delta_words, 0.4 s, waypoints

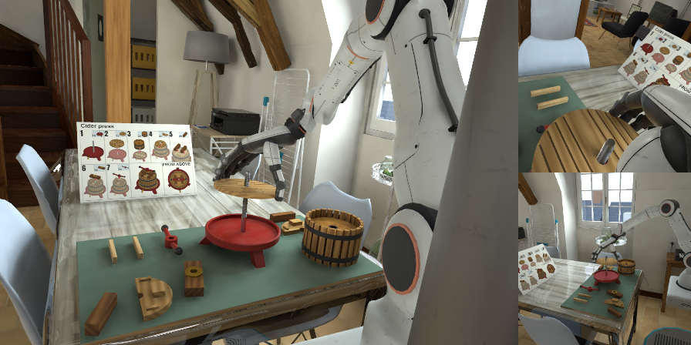R -7 278 890, -17 96 -24, -89 -5 45, 136, tips 22 -26 169, 30 161 169, 6 162 169, -18 159 167, -40 156 140. Base. Camera 463, 2 25 97, 100 -9 0

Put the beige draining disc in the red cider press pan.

R down 69 near 1 tipaway 0t500510503i499487505m500499500l500500500 B500500500
